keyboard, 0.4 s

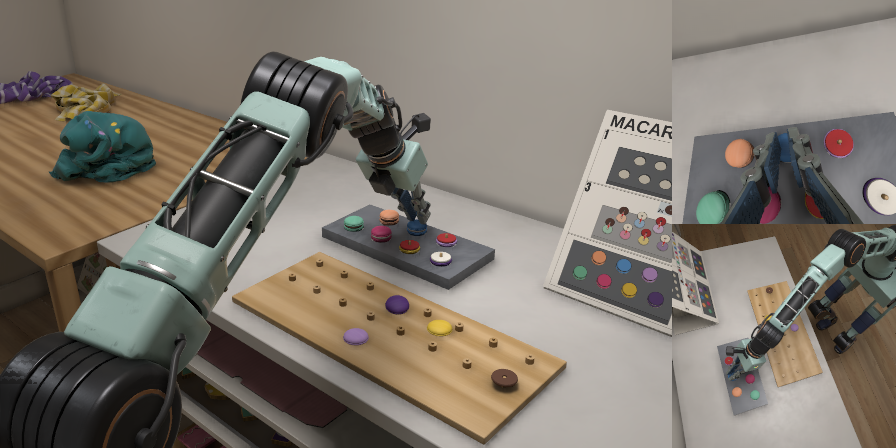R 129 558 1176, 33 82 47, 81 1 -59, 13. Camera 1421, -1 44 90, 100 3 0

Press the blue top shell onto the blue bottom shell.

> d1 r30 s3 e1
